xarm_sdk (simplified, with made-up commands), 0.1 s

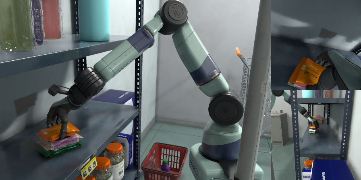R 2 610 902, -7 23 -97, 77 63 9, 68, tips 16 4 124, 21 87 125, 4 86 125, -13 83 122, -28 84 109. Camera -843 396 1284, 96 -7 -27, -7 -100 2
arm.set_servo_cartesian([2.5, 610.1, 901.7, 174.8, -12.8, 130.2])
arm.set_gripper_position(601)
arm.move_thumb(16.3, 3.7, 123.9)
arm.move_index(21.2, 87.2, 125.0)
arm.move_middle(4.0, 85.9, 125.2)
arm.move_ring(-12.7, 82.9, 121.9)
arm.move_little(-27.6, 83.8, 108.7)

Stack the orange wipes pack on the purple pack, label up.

arm.set_servo_cartesian([0.9, 609.0, 901.7, 174.8, -12.8, 130.1])
arm.set_gripper_position(623)
arm.move_thumb(15.3, 1.7, 123.9)
arm.move_index(21.2, 93.2, 125.0)
arm.move_middle(4.0, 91.9, 125.2)
arm.move_ring(-12.7, 87.9, 121.9)
arm.move_little(-27.6, 89.8, 107.7)
